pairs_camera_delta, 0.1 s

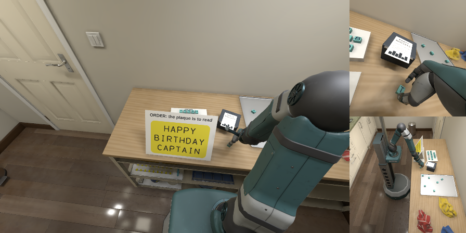R 325 141 791, -25 61 76, 66 -46 59, 20, tips 15 23 124, 15 71 125, 7 44 74. Base. Camera 747, 0 -64 -77

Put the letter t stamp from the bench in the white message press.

position x=+0 y=+8 z=+9 rotation rx=-0.7 ry=-0.3 rz=-0.3 grip=+1 thumb thumb_x=+0 thumb_y=+1 thumb_z=+0 index index_x=+0 index_y=-1 index_z=+0 middle middle_x=+0 middle_y=+0 middle_z=+0 | base forward=+0 left=+0 turn_left=+0.0
